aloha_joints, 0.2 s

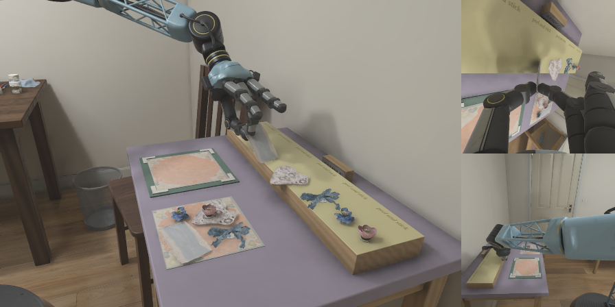R joints -62 84 -72 91 45 41 60, 826 84 101, 31 -63 -71, 31 -64 70, 0, tips 0 -14 174, 30 103 174, 0 8 175, -30 95 176. Torso joints 554. Base. Camera 708 -638 373, 10 90 -42, 99 -10 1
[-1.086, 1.463, -1.261, 1.596, 0.777, 0.712, 1.043, 0.00, 0.000, -0.014, 0.174, 0.030, 0.103, 0.174, 0.000, 0.008, 0.175, -0.030, 0.095, 0.176, 0.554, 0.000, 0.000, 0.000]

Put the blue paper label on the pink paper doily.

[-1.090, 1.446, -1.276, 1.602, 0.769, 0.724, 1.032, 0.00, 0.000, -0.011, 0.173, 0.030, 0.107, 0.170, 0.000, 0.003, 0.174, -0.030, 0.095, 0.176, 0.557, 0.000, 0.000, 0.000]
